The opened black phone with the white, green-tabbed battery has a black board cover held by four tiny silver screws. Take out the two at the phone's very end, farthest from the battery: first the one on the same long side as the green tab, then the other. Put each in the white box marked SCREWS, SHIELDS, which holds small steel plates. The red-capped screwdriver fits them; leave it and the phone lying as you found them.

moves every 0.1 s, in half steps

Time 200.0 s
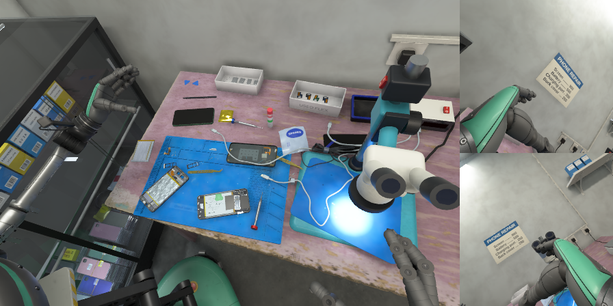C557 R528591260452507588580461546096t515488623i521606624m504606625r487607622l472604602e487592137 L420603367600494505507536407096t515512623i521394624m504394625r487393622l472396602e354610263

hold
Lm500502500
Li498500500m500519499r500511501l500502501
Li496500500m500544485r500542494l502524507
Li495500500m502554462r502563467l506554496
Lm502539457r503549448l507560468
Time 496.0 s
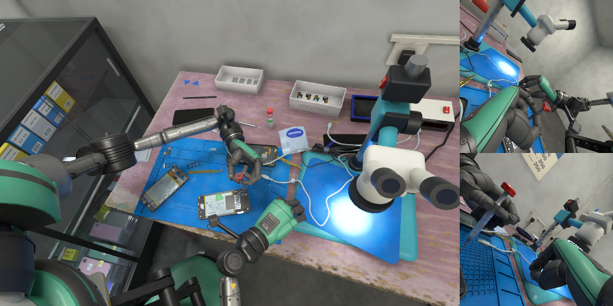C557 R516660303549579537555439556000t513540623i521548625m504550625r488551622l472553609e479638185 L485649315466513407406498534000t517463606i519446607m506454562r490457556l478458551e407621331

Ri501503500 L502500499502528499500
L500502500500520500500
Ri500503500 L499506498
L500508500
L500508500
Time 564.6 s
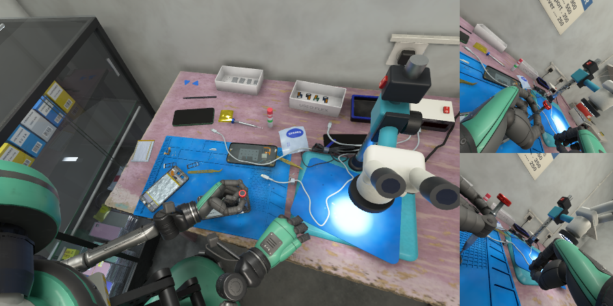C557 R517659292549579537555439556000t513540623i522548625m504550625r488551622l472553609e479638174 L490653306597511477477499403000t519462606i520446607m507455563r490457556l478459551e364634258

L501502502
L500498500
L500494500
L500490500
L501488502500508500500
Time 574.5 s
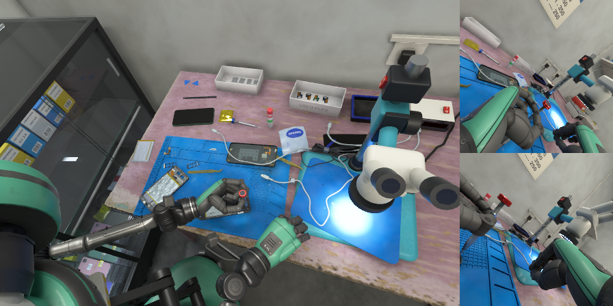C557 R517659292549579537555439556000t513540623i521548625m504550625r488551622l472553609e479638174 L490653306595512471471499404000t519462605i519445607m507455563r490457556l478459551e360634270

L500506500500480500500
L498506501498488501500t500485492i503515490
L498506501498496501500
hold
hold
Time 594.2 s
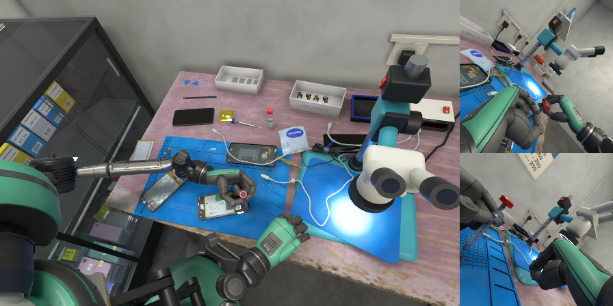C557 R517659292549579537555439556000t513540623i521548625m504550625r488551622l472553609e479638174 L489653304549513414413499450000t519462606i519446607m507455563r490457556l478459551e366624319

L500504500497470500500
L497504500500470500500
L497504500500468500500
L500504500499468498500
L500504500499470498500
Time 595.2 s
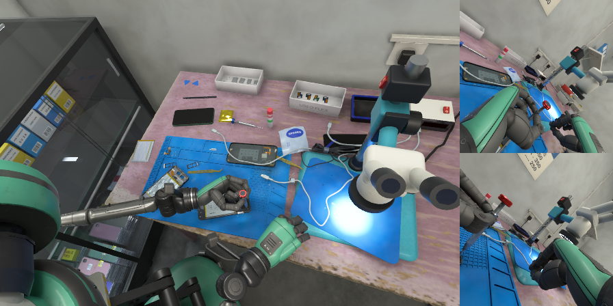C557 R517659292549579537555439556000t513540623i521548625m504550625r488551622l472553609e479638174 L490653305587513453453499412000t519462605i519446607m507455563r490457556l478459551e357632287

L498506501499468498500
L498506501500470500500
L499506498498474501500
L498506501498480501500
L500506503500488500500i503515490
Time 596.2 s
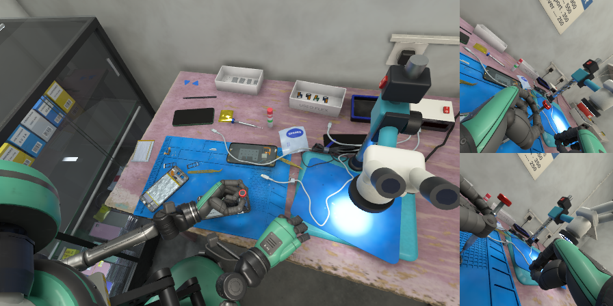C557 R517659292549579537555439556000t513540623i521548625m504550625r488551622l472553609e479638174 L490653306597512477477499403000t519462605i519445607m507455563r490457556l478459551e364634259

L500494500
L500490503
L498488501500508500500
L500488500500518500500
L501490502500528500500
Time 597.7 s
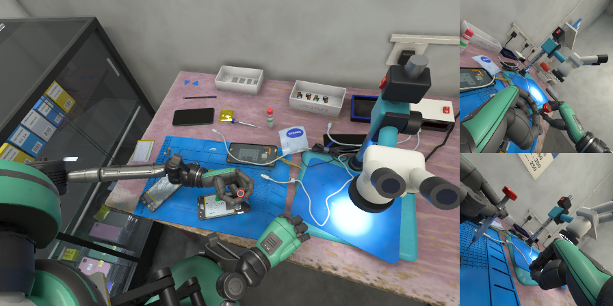C557 R517659292549579537555439556000t513540623i521548625m504550625r488551622l472553609e479638174 L489650304555512418417498444000t517462605i519445607m507455563r490457556l478459551e363623318

L500500500501536502500
L501500502501536502500t503486493i503515489
L501500502501536502500
L502500499500536500500
L502498499500538500500
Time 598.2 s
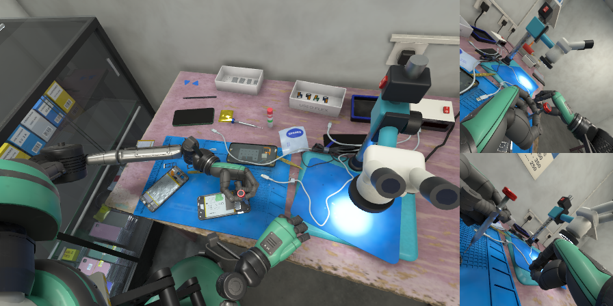C557 R517659292549579537555439556000t513540623i521548625m504550625r488551622l472553609e479638174 L488650304524512404403498475000t517462606i519446607m507455563r490457556l478459551e375622327

L502498499501538502500
L501500502501536502500
L500500500500536500500
L502498499500536500500
L502498499501536502500
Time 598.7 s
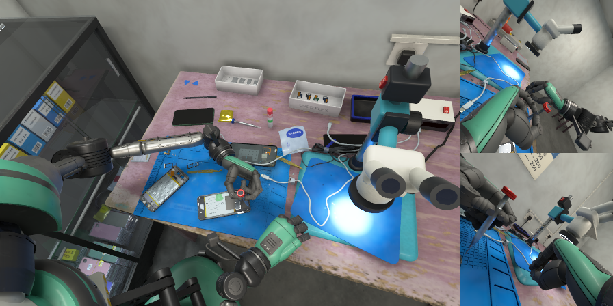C557 R517659292549579537555439556000t513540623i521548625m504550625r488551622l472553609e479638174 L487649304490512401401498510000t517462606i519446607m507455563r490457556l478459551e391623331

L502498499501536502500
L502498499500538500500
L502500499502536499500
L502502499502528499500
L499502498501520502500
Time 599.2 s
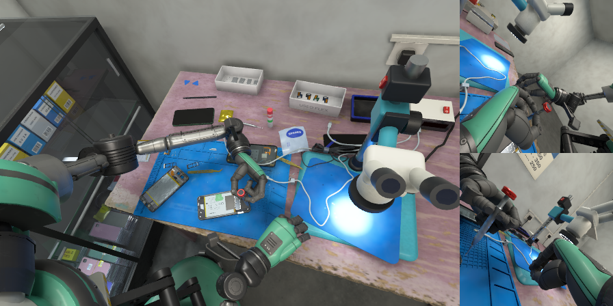C557 R517660292549579537556439556000t513540623i521549625m504550625r488551622l472553609e479638174 L486650304459512410409499541000t517462606i519446607m507455563r490457556l478459551e410622330

L499506498
L500508500
L500506500
L500502500
Ri500502500
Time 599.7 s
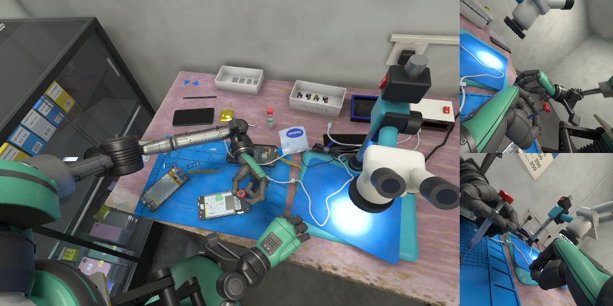C557 R517659292549579537555439556000t513540623i521548625m504550625r488551622l472553609e479638174 L486651304455512412411498545000t517462606i519446607m507455563r490457556l478459551e413622330

hold
hold
Lt504485492
hold
Ri501502500
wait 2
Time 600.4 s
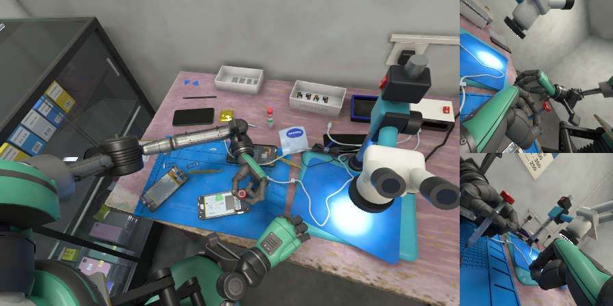C557 R517660292549579537555439556000t513540623i521548625m504550625r488551622l472553609e479638174 L486651304455512412411498545000t518462606i519446607m507455563r490457556l478459551e412622329

hold
L498500501
L497502500
L497502500
L497500500
L498500501
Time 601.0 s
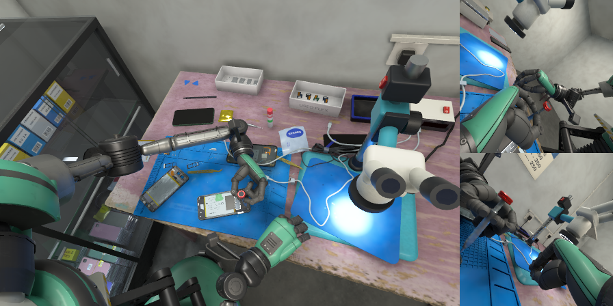C557 R517660292549579537555439556000t513540623i522548625m504550625r488551622l472553609e479638174 L485651304455512412411498545000t518462606i519446607m507455563r490457556l478459551e412622330

L498500501
L498500501
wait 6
L502498499
L503498498
Ri500502500 L503500498
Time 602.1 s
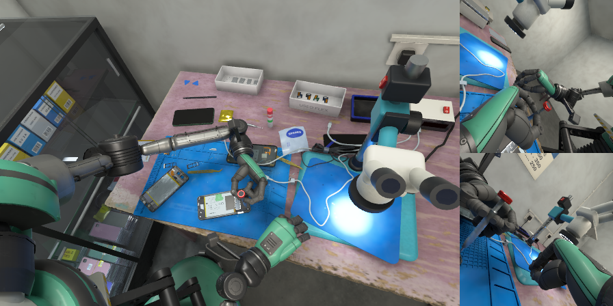C557 R517659292549579537555439556000t513540623i522548625m504550625r488551622l472553609e479638174 L486651304455512412411498545000t518462606i519446607m507455563r490457556l478459551e412622329

hold
hold
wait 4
L502500499
hold
hold
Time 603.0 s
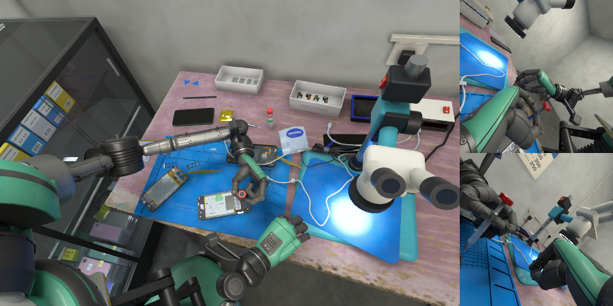C557 R517660292549579537555439556000t513540623i521548625m504550625r488551622l472553609e479638174 L486652304455512412411498545000t518462606i519446607m507455563r490457556l478459551e413622329

L500502500
hold
L499502498
L499504498
L500504500
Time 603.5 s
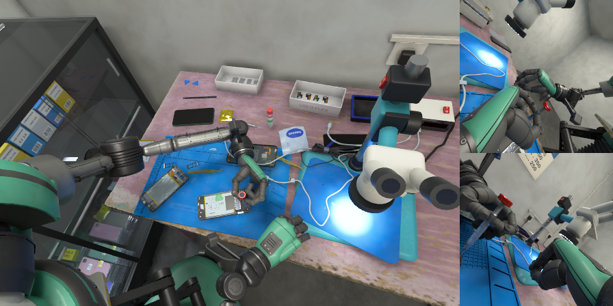C557 R517659292549579537555439556000t513540623i521548625m504550625r488551622l472553609e479638174 L486652304455512411411498545000t519462606i519446607m507455563r490457556l478459551e413622329

L502506499
hold
Ri500503500
hold
L498504501
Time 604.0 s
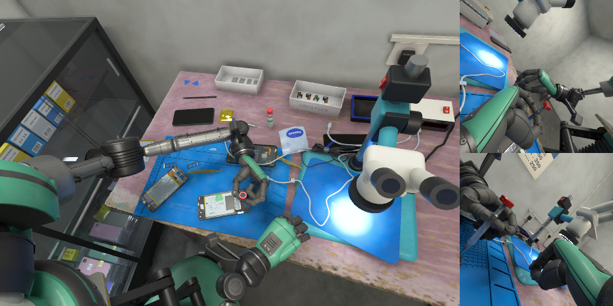C557 R517659292549579537555439556000t513540623i521548625m504550625r488551622l472553609e479638174 L486653303455513412411498545000t519462606i519446607m507455563r490457556l478459551e413622329

hold
L498504501500494500500e487498506
L498504501500486500500
L498504501498478501500
L498504501498472501500
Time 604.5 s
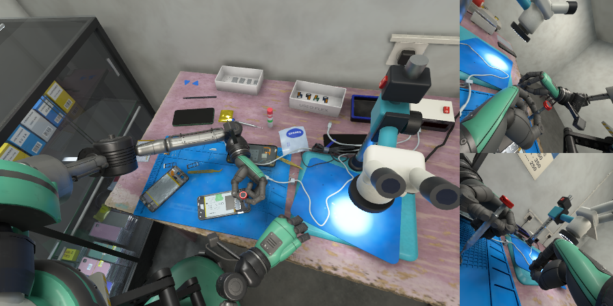C557 R517659292549579537555439556000t513540623i521548625m504550625r488551622l472553609e479638174 L487653303466512407406499534000t519462606i519446607m507455563r490457556l478459551e408623330

L498504501500470500500
L498504501500468500500
L498504501498468501500
L497504502498470501500
L497504502500470500500
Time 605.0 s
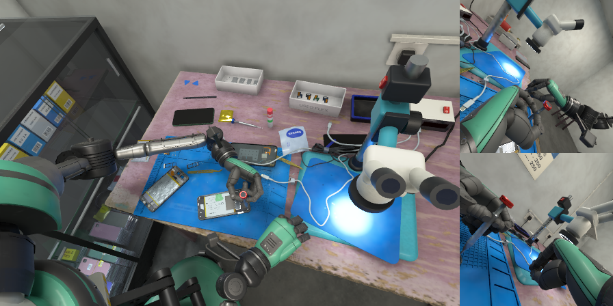C557 R517659292549579537555439556000t513540623i521548625m504550625r488551622l472553609e479638174 L488653303493513401400499507000t519462606i519446607m507455563r490457556l478459551e392624330

L498504501500468500500t500485491i503515490
L498504501500468500500e447494493
L497504500498470501500
L497504500498470501500
L498504501500470500500
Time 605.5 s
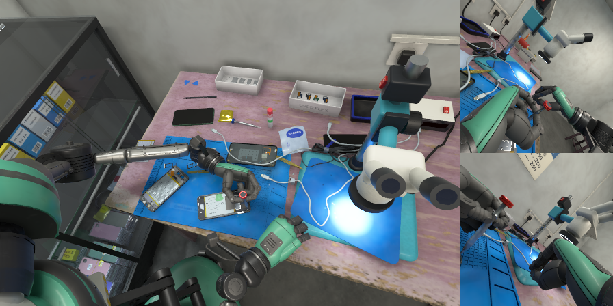C557 R517659292549579537555439556000t513540623i521548625m504550625r488551622l472553609e479638174 L488653304521513403402498479000t519462606i519446607m507455563r490457556l478459551e378622328

L500504500500470500500
L500504500499470498500
L500504500499468498500
L497504500498468501500
L497504500498470501500
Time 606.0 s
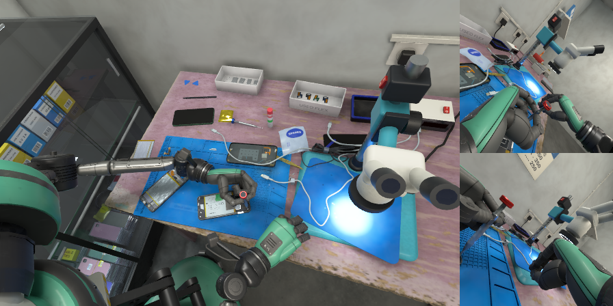C557 R517659292549579537555439556000t513540623i521548625m504550625r488551622l472553609e479638174 L489653304547513413412498452000t519462605i519446607m507455563r490457556l478459551e367623321

L498504501499470498500
L500504500499470498500
L500504500500470500500
L498504501500468500500
L498504501500468500500
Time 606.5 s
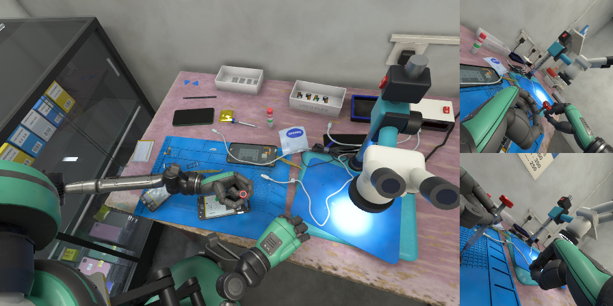C557 R517659292549579537555439556000t513540623i521548625m504550625r488551622l472553609e479638174 L490653305569513429429499430000t519462605i519446607m507455563r490457556l478459551e360626310

L498504501499470498500
L498504501499470498500
L500504500500468500500
L500504500498468501500
L498504501500470500500
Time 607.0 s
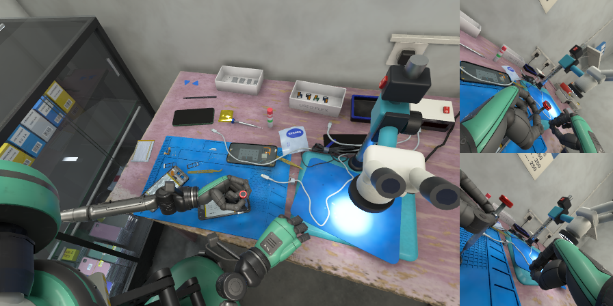C557 R517659292549579537555439556000t513540623i521548625m504550625r488551622l472553609e479638174 L490653305586513451451498413000t519462605i519446607m507455563r490457556l478459551e357631292

L498504501500470500500
L498504501500468500500
L498504501500470500500
L498504501500474500500
L498506501500480500500
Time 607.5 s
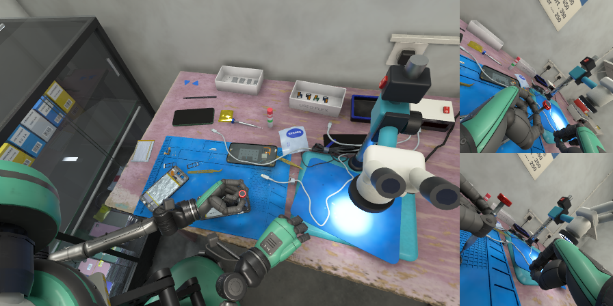C557 R517659292549579537555439556000t513540623i521548625m504550625r488551622l472553609e479638174 L490653306596513474474499403000t519462605i519446607m507455563r490457556l478459551e361634266

L500506503498488501500
hold
hold
L500502500
L500498500
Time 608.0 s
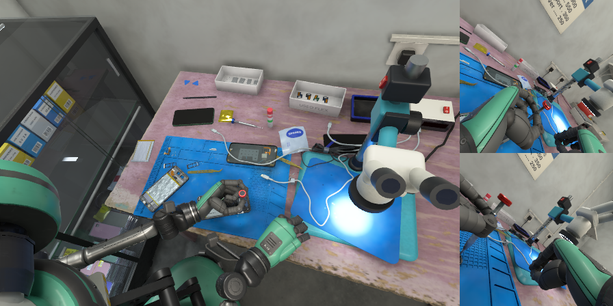C557 R517659292549579537555439556000t513540623i521548625m504550625r488551622l472553609e479638174 L490653306596513477477498403000t519462605i519446607m507455563r490457556l478459551e363634261

L500494500
L500490500
L500488500500508497500
L500488500500518497500
L501490502500528500500
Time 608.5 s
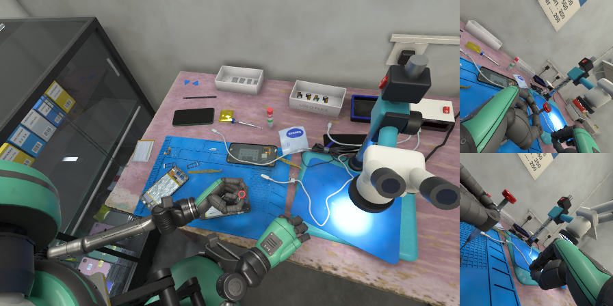C557 R517659292549579537555439556000t513540623i521549625m504550625r488551622l472553609e479638174 L490651306594512469469498405000t517462605i519446607m507455563r490457556l478459551e360634269

Ri501502500 L501492502500534500500
L501496502500536500500
L500498500500536500500
L500498500501536502500
L501500502501538502500
